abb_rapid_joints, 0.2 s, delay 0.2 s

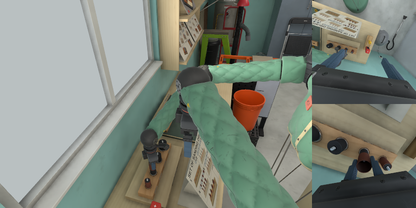R joints 81 10 -101 75 -96 75 -145, 834 133 148, 0 0 -100, -53 85 0, 37. L joints 105 64 -83 121 106 -104 60, 619 318 584, 0 0 -100, 0 100 0, 110. Torso joints 863. Base. Camera 581 770 1058, 25 -77 -59, -96 -26 -6
T_ROB_R: MoveAbsJ [80.6,10.0,-101.5,75.3,-96.2,74.6,-144.9], vmax, fine, tool0;
T_ROB_R: g_MoveTo 36.7;
T_ROB_L: MoveAbsJ [105.2,63.8,-82.9,121.2,106.3,-103.9,59.9], vmax, fine, tool0;
T_ROB_L: g_MoveTo 110.0;
Set_torso [863.5];
Set_base [0.0,0.0,0.0];

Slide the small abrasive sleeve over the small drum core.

T_ROB_R: MoveAbsJ [79.8,9.9,-101.5,75.0,-97.1,74.0,-135.9], vmax, fine, tool0;
T_ROB_R: g_MoveTo 31.0;
